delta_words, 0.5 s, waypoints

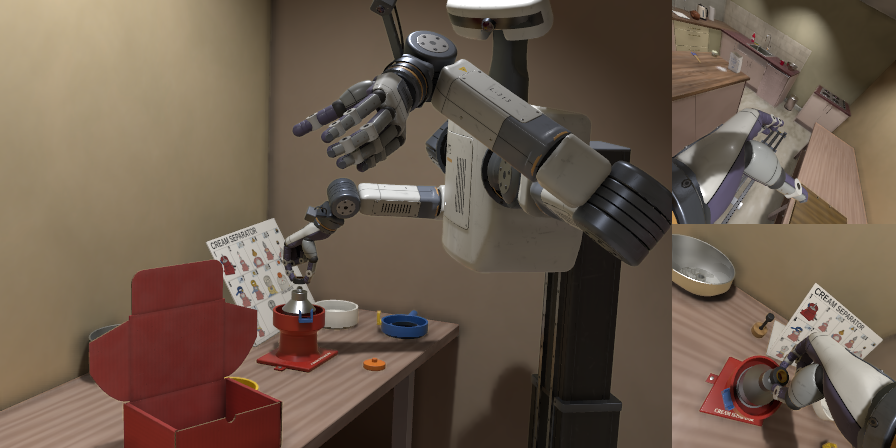R -69 524 2189, 0 100 0, -84 0 55, 14, tips 15 26 124, 15 66 125, 7 45 63, -10 42 56, -22 41 51. L -19 97 1116, -84 46 -29, -33 -1 94, 96, tips 15 12 123, 21 -106 124, 4 -106 125, -13 -107 122, -28 -104 102. Base. Camera 723, 1 18 98, 100 -3 0

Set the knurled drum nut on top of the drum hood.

R right 1 down 13 away 1 tipaway 0 close 14t501515496i501486496m500500501r500500500l500500500 B500500500
